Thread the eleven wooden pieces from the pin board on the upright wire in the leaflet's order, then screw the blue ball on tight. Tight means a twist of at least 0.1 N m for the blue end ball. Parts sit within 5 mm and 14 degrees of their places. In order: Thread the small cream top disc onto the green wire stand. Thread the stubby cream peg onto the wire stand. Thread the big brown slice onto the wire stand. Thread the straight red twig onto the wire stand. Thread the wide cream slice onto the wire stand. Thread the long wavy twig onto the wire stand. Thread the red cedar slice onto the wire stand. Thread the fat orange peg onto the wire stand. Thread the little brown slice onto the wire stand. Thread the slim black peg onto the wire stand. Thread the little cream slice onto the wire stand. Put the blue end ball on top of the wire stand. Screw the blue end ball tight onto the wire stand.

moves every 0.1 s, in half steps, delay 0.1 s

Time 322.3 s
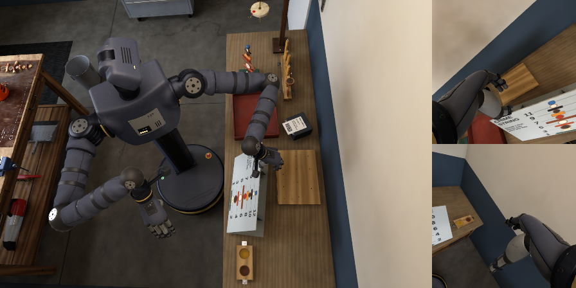C566 R423766294500600500542500409096t515488623i521606624m504606625r487607622l472604602e341746292 L520817353485599500401485501040t515480625i524425625m506425625r490460566l479460559e525774430

hold
hold
hold
hold
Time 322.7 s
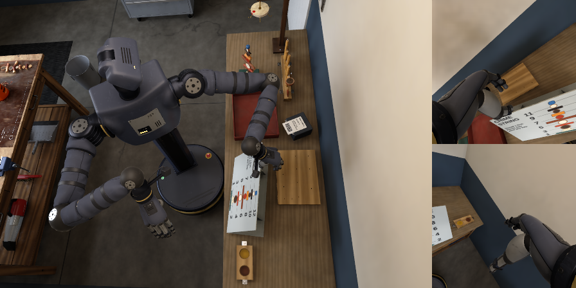C566 R423766294500600500542500409096t515488623i521606624m504606625r487607622l472604602e341746292 L520817353485599500401485501040t515480625i524425625m506425625r490460566l479460559e525774430

done
